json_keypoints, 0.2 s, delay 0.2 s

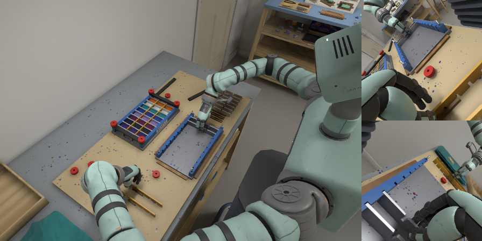R 437 -81 48, 1 4 -100, -1 100 4, 2, tips 13 31 105, 21 46 106, 6 46 106. L 501 288 56, 0 0 -100, 0 100 0, 11, tips 12 -27 105, 20 -51 105, 6 -51 105. Base. Camera 196 530 784, 34 -59 -73, -84 -54 5
{"right": {"points": [434.8, -85.9, 167.7, 436.6, -92.0, 47.3, 436.5, -69.7, 48.3], "thumb": [13.1, 31.2, 105.0], "index": [20.7, 46.0, 105.8], "middle": [6.1, 46.1, 106.1]}, "left": {"points": [500.9, 288.6, 176.4, 501.1, 303.8, 56.3, 501.2, 272.9, 56.4], "thumb": [12.4, -27.5, 104.6], "index": [20.2, -50.9, 105.4], "middle": [5.5, -51.0, 104.8]}, "base": [0.0, 0.0, 0.000]}

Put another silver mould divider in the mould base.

{"right": {"points": [434.8, -86.0, 167.3, 436.6, -96.8, 46.7, 436.4, -65.1, 48.1], "thumb": [13.1, 27.4, 104.9], "index": [20.6, 51.3, 105.7], "middle": [6.0, 51.9, 106.0]}, "left": {"points": [501.0, 288.7, 176.4, 501.2, 304.1, 56.3, 501.3, 272.7, 56.4], "thumb": [12.4, -27.1, 104.7], "index": [20.3, -51.2, 105.4], "middle": [5.5, -51.2, 104.9]}, "base": [-0.1, -0.1, 0.000]}
